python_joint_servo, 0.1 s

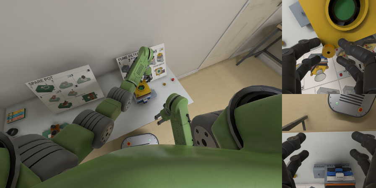R joints -3 -49 32 132 116 153 14, 233 -191 179, 0 0 -100, -26 97 0, 79, tips 18 -48 147, 18 47 146, -18 48 147, -18 -48 147. L joints -33 42 9 46 139 120 72, 560 -117 162, 0 0 -100, 19 98 0, 29, tips 19 23 146, 18 -22 147, -18 -23 147, -18 23 146. Torso joints 810. Base. Camera 94 -12 856, 44 -7 -89, -17 -99 0
right.servo_j([-0.048, -0.852, 0.552, 2.308, 2.021, 2.669, 0.238])
right.gripper.move(0.079)
right.move_thumb(0.018, -0.048, 0.147)
right.move_index(0.018, 0.047, 0.146)
right.move_middle(-0.018, 0.048, 0.147)
right.move_ring(-0.018, -0.048, 0.147)
left.servo_j([-0.579, 0.727, 0.159, 0.810, 2.431, 2.092, 1.248])
left.gripper.move(0.029)
left.move_thumb(0.019, 0.023, 0.146)
left.move_index(0.018, -0.022, 0.147)
left.move_middle(-0.018, -0.023, 0.147)
left.move_ring(-0.018, 0.023, 0.146)
torso.move(0.810)
base.move(0.000, 0.000, 0.000)

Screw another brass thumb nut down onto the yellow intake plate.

right.gripper.move(0.080)
right.move_index(0.018, 0.048, 0.146)
left.servo_j([-0.580, 0.743, 0.118, 0.840, 2.425, 2.101, 1.776])
left.move_thumb(0.019, 0.022, 0.147)
left.move_index(0.018, -0.022, 0.146)
left.move_ring(-0.018, 0.023, 0.147)
